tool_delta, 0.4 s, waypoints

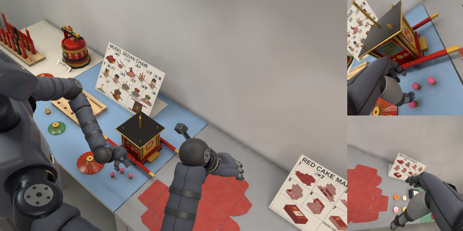R 169 803 510, 0 100 0, 89 0 45, 96, tips 15 -12 123, 21 106 124, 4 106 125, -13 107 122, -28 104 102. L -176 1276 868, 0 100 1, -38 0 -92, 29, tips 15 -16 124, 15 -77 125, 6 -43 74, -10 -40 67, -21 -39 60. Camera 1353, 4 73 68, 100 -6 0

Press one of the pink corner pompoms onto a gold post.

R500500500500500502500 L501501515500500500501t500500500i500500500m500500500r500500500l499500500
